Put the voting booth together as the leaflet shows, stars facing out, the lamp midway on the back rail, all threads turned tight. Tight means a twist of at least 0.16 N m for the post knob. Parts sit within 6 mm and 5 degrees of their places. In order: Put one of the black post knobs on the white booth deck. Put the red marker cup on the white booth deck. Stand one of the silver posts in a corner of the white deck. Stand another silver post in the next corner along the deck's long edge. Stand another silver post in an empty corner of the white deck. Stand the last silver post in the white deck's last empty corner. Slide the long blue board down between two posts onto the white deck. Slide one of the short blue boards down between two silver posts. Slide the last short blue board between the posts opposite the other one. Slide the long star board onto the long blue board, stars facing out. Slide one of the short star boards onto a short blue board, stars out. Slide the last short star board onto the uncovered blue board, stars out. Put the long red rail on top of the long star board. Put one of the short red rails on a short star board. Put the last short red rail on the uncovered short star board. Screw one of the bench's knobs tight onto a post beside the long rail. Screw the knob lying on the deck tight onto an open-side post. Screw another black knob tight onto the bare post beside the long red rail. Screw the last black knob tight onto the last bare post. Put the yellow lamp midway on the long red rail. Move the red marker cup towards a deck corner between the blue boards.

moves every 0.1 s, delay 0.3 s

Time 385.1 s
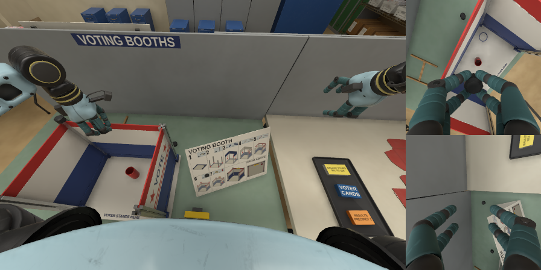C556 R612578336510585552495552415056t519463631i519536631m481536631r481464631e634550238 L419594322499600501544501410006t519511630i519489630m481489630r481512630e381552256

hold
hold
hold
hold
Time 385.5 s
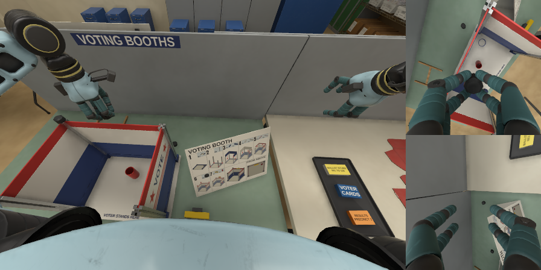C556 R612578335510585552495552415056t519463631i519536631m481536631r481464631e634550238 L425584328500600500540500408006t519511630i519489630m481489630r481512630e384551267

hold
B501501506
Lt499491496i501515493m501515493r501483492 B502504518
B503507531
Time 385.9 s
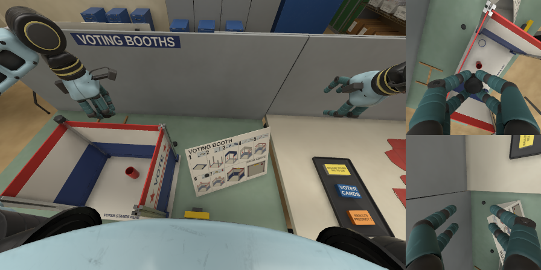C556 R612578335510585552495552415056t519463631i519536631m481536631r481464631e634550238 L426584328500600500540500408006t519511630i519489630m481489630r481512630e384551268

B504510543
B505513554
B506516563
B507517571
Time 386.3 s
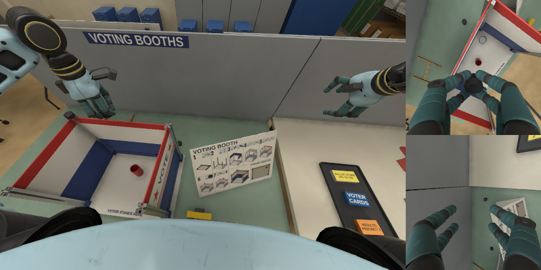C556 R612578336510585552495552415056t519463631i519536631m481536631r481464631e634550236 L426584328500600500540500408006t519511630i519489630m481489630r481512630e384551269

L499500498 B508518576
B508519579
B507519580
B507519579
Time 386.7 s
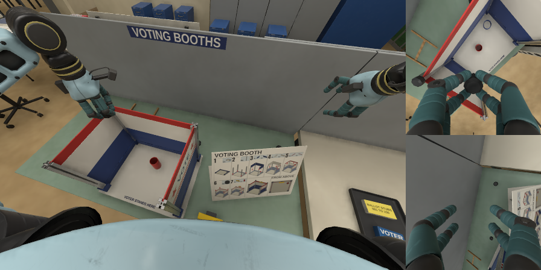C556 R612578335510585552495552415056t519463631i519536631m481536631r481464631e635550234 L426584328500600500540500408006t519511630i519489630m481489630r481512630e386551270

B507518576
B507516570
Li501515494m501515493r501483492 B506514562
Li501515494m501515493r501483492 B505512552
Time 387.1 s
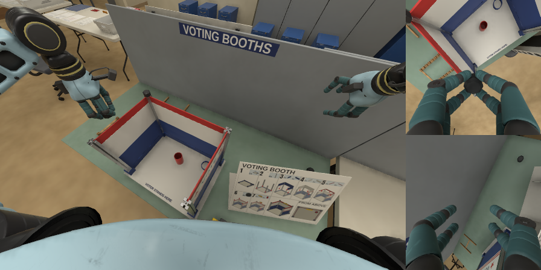C557 R612578335510585552495552415056t519463631i519536631m481536631r481464631e634550237 L426584328500600500540500408006t519511630i519489630m481489630r481512630e384551267

Li501515494m501515493r501483492 B504510541
Li501515493m501516493r501483492 B503507529
Li501515493m501516493r501483492 B502504516
Li501515493m501516493r501483492
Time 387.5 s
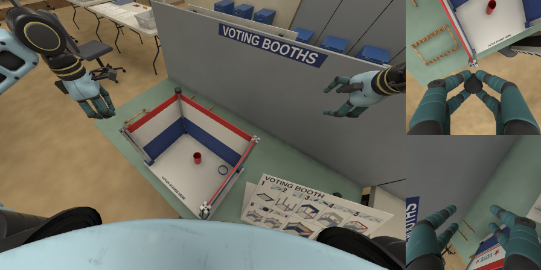C557 R612578335511585552495552415056t519463631i519536631m481536631r481464631e635550235 L426584328500600500540500408006t519511630i519489630m481489630r481511630e386551269

Li501515493m501516493r501483492
Li501515493m501516492r501483492
Li501515493m501516492r501483492
Li501515493m501516492r501483492
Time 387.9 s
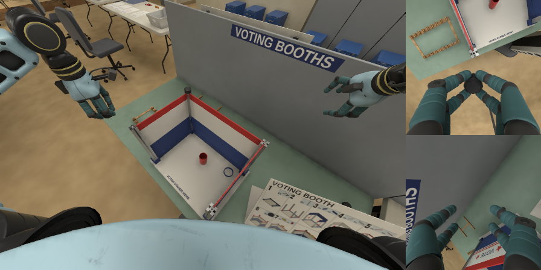C556 R612578335511585552495552415056t519463631i519536631m481536631r481464631e635550238 L426584328500600500540500408006t519511630i519489630m481488630r481511630e385551267

Li501515493m501516493r501483492
Li501515493m501516493r501483492
Li501515493m501516493r501483492
Li501515493m501516493r501483492
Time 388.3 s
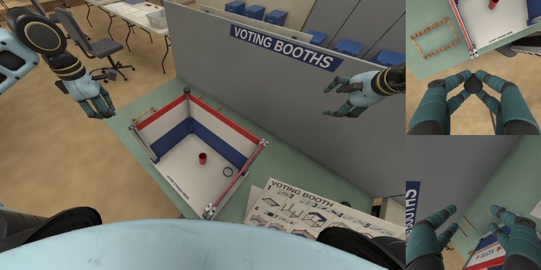C556 R612578335510585552495552415056t519463631i519536631m481536631r481464631e634550238 L426584328500600500540500408006t519511630i519489630m481489630r481511630e384551268

Li501515493m501516493r501483492
Li501515493m501516492r501483492
Li501515493m501516492r501483492
Li502515493m501516492r501483492
L500501499i502515493m502516493r502483492
L502510499i502515493m502516493r502483492
L505519500500499500500i502515493m502516493r502483492
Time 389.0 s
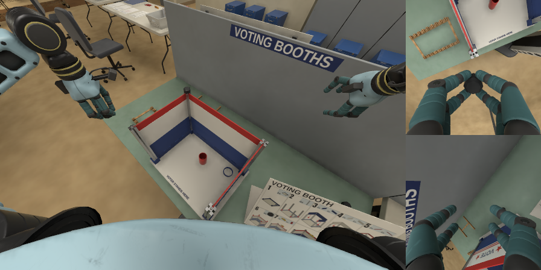C556 R612578335510585552495552415056t519463631i519536631m481536631r481464631e634550238 L426584328500600500540500408006t519511630i519489630m481489630r481511630e384551268

L506525501i502515493m502516493r502483492
L506524501i502515493m502516492r502483492
L504517500i502515493m502516492r502483492
L502509499i502515493m502516492r502483492
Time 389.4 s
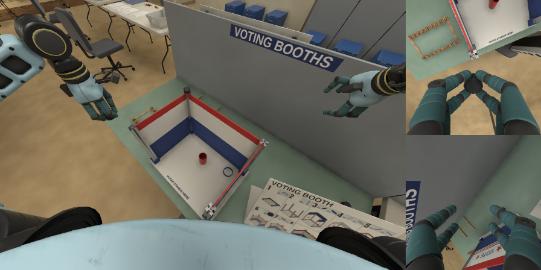C556 R612578335510585552495552415056t519463631i519536631m481536631r481464631e634550238 L426586328500600500540500408006t519511630i519489630m481489630r481511630e384552268

Li502515493m502516493r502483492
Li502515493m502516493r502483492
Li502515493m502516493r502483492
Lt499492497i502515493m502516492r502483492
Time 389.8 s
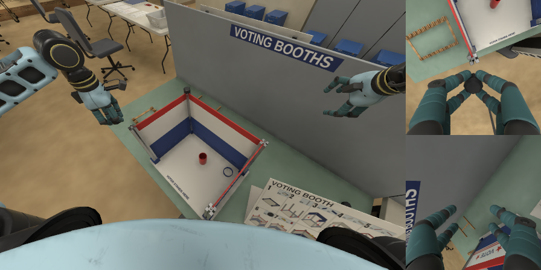C556 R612578335510585552495552415056t519463631i519536631m481536631r481464631e634550238 L428593329500600500541500409006t519511630i519489630m481489630r481511630e384553268

L504503501i502515493m502516492r502483492
L512510504i502515493m502516492r502483492
L518516507i502515493m502516492r502483492
L520518508i502515493m502516492r502483492
L516518506t499491496i502515493m502516492r502483492
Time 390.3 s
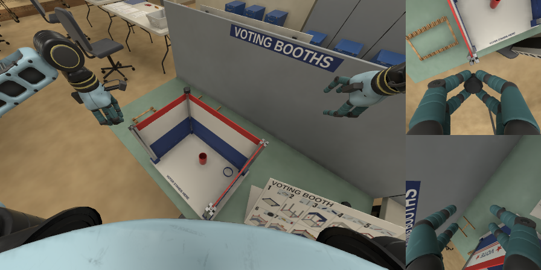C556 R612578335510585552495552415056t519463631i519536631m481536631r481464631e634550238 L428593329500600500541500409006t519511630i519489630m481489630r481511630e384553268

L509517503i502515493m502515492r502483492
L504513500i502515493m502515493r502483492
Li502515493m502516493r502483492
Li502515493m502516493r502483492
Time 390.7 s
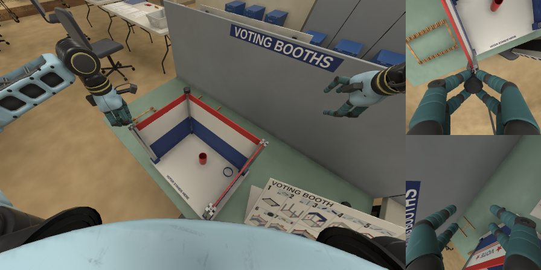C556 R612578335510585552495552415056t519463631i519536631m481536631r481464631e634550238 L434599331500600500541500409006t519511630i519489630m481489630r481511630e386555272

Li502515493m502516493r502483492
Li502515493m502516493r502483492
Li502515493m502516492r502483492
L500500499i502515493m502516492r502483492
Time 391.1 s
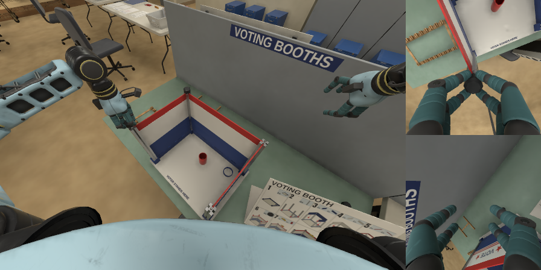C556 R612578335510585552495552415056t519463631i519536631m481536631r481464631e634550238 L435602332500600500541500409006t519511630i519489630m481489630r481511630e387556273

L500501499i502515493m502516492r502483492
L500502499i502515493m502516493r502483492
L500503499i502515493m502516493r502483492
L500504499i502515493m502516493r502483492
L500505499i502515493m502516492r502483492
L500506498i502515493m502516492r502483492
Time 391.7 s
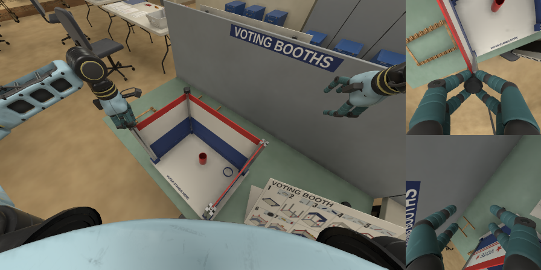C556 R612578335510585552495552415056t519463631i519536631m481536631r481464631e634550238 L435602332500600500541500409006t519511630i519489630m481489630r481511630e387556273

L500506498i502515493m502516492r502483492
L500506498i502515493m502516493r502483492
L499504499i502515493m502516493r502483492
Li502515493m502516493r502483492
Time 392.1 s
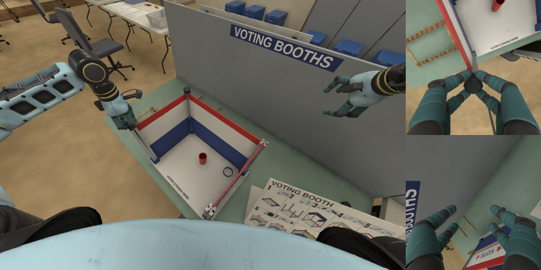C556 R612578335510585552495552415056t519463631i519536631m481536631r481464631e634550238 L435604332500600500541500409006t519511630i519489630m481489630r481511630e387557273

Li502515493m502516492r502483492
Li502515493m502516492r502483492
Li502515493m502516492r502483492
Li502515493m502516493r502483492
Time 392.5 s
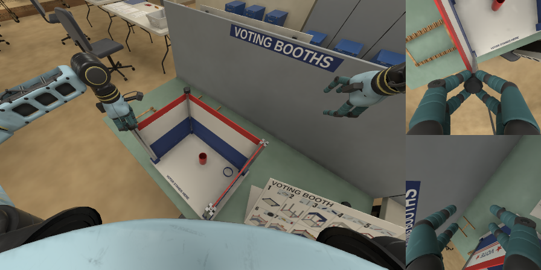C556 R612578335510585552495552415056t519463631i519536631m481536631r481464631e634550238 L435606332500600500541500409006t519511630i519489630m481488630r481511630e387557272

Li502515493m502516493r502483492
Li502515493m502516493r502483492
Li502515493m502516492r502483492
L500499498i502515493m502516492r502483492
Li502515493m502516492r502483492
Li502515493m502516492r502483492
Li502515493m502516492r502483492
Li502515493m502516493r502483492
Li502515493m502516493r502483492
Li502515493m502516493r502483492
Li502515493m502516492r502483492
L500499500500511500500t499492497i502515493m502516492r502483492
L500499500500532500500i502515493m502516492r502483492
L499499499500552500500i502515493m502516492r502483492
L499499499500565500500i502515493m502516493r502483492
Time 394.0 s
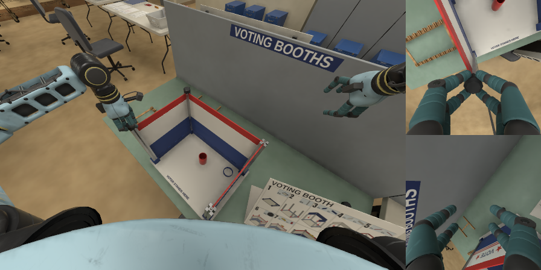C556 R612578335510585552495552415056t519463631i519536631m481536631r481464631e634550238 L435606332500600500541500409006t519511630i519489630m481489630r481511630e387557272

L499499498500570500500i502515493m502516493r502483492e499497499
L500499499500571500500i502515493m502516493r502483492
L500499499500571500500i502515493m502516493r502483492
L500499499500571500500i502515493m502516492r502483492
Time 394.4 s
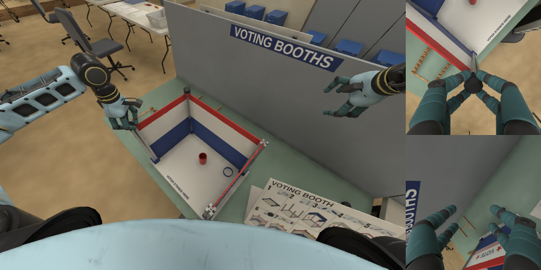C556 R612578335510585552495552415056t519463631i519536631m481536631r481464631e634550238 L435606332500600500487500401006t519511630i519489630m481489630r481511630e387557272

L500499499500571500500i502515493m502516492r502483492
L500499499500571500500i502515493m502516492r502483492
L500499498500571500500i502515493m502516493r502483492
L500499498500571500500i502515493m502516493r502483492
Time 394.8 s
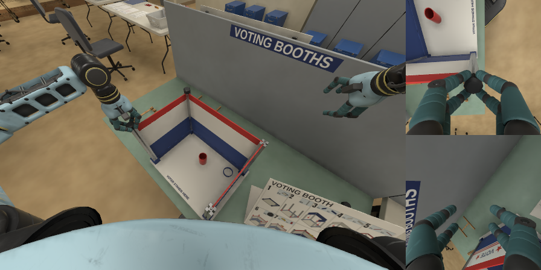C556 R612578335510585552495552415056t519463631i519536631m481536631r481464631e634550238 L435606332500600500427500432006t519511630i519489630m481489630r481511630e387557272

L500499498500572500500i502515493m502516493r502483492e500497501
L500499499500572500500i502515493m502516492r502483492
L500499499500571500500i502515493m502516492r502483492
L500499499500571500500i502515493m502516492r502483492
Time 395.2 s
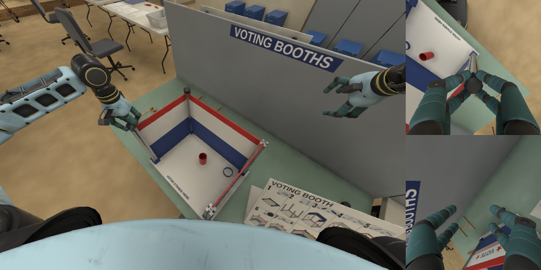C556 R612578335510585552495552415056t519463631i519536631m481536631r481464631e634550238 L435606332500600500401500513006t519511630i519489630m481489630r481511630e387557272

L500499499500571500500i502515493m502516492r502483492
L499499499501571500500i502515493m502516492r502483492
L499499499501571500500i502515493m502516492r502483492
L500499498501571500500i502515493m502516492r502483492
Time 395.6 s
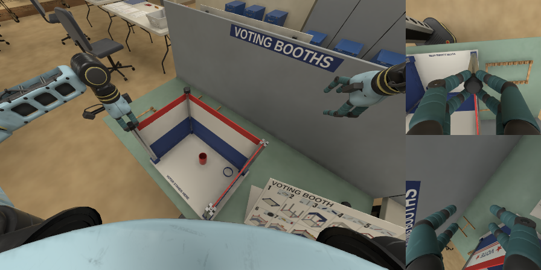C556 R612578335510585552495552415056t519463631i519536631m481536631r481464631e634550238 L435606332500600500440500580006t519511630i519489630m481489630r481511630e387556272

L500499498500560500500i502515493m502516492r502483492
L500498498500539500500i503515493m502516492r502483492
Li503515493m502516492r502483492
Li503515493m502516492r502483492
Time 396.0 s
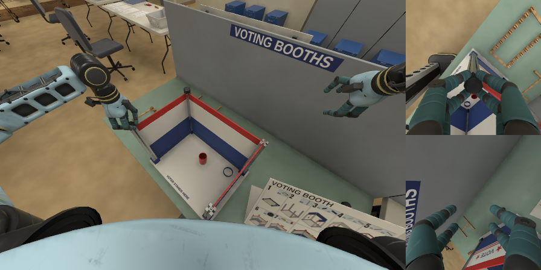C556 R612578335510585552495552415056t519463631i519536631m481536631r481464631e634550238 L435606332500600500514500599006t519511630i519489630m481489630r481511630e387557272

L500499499i503515493m503516492r502483492
Li503515493m503516492r503483492
Lt499493497i502512495m502512494r502487494
Lt500498499i501504498m501504498r501496498
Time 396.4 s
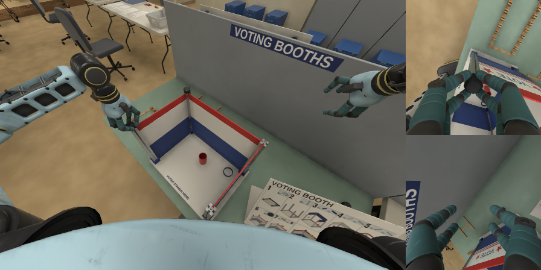C557 R612578335510585552495552415056t519463631i519536631m481536631r481464631e634550238 L435606332500600500538500593006t519511630i519489630m481489630r481511630e387557272

Lt500501500i500499500m500499500r500501500
Lt500503500i500497500m500497500r500503500
L500499499500497500500t500505500i500495500m500495500r500504500
L500499499500478500500t500507500i500493500m500493500r500507500e500497501
L500499499500457500500t500508501i500492501m500492501r500508501
L499499499500440500500t500504501i500493501m500493501r500505501
L499499499500433500500i500496501m500497501r500502501
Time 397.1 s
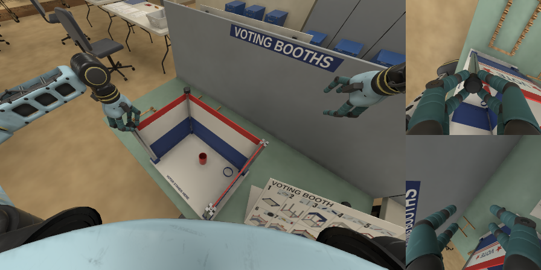C556 R612578335510585552495552415056t519463631i519536631m481536631r481464631e634550238 L435606332500600500536500593014t519515630i519485630m481485630r481515630e387557272

L499500499500431500500i500499500m500500501
L500500499500430500500i500501500m500501500
L500500499500429500500
L500499499500429500500e501498502
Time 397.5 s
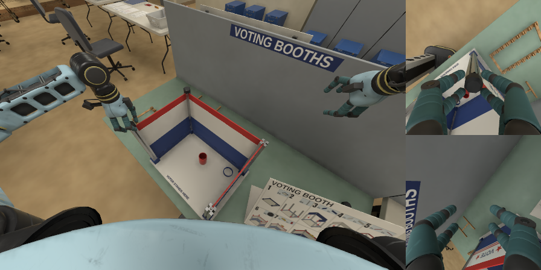C556 R612578335510585552495552415056t519463631i519536631m481536631r481464631e634550238 L435605332500600500474500597027t519521631i519478631m481478631r481521631e386556272

L500499499500429500500
L500499499500429500500
L500500498500429500500
L499500498500430500500
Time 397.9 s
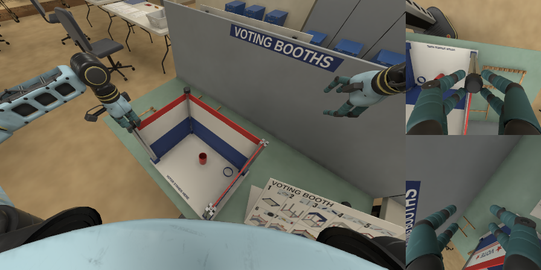C556 R612578335510585552495552415056t519463631i519536631m481536631r481464631e634550238 L435605332500600500414500550025t519521631i519479631m481479631r481521631e387557272

L499500499500430500500
L499500499500430500500
L500499499500429500500
L500499499500429500500e500498501
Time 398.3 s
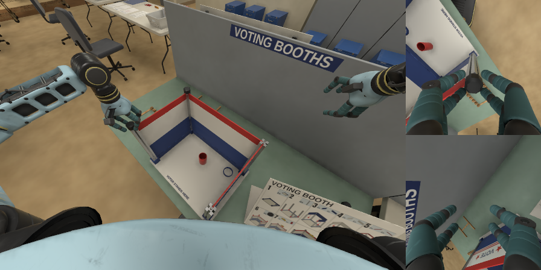C556 R612578335510585552495552415056t519463631i519536631m481536631r481464631e634550238 L435606332500600500401500484025t519521631i519479631m481479631r481521631e387557272

L500499499501429500500
L500500499501429500500
L500500499501429500500
L499500499500429500500
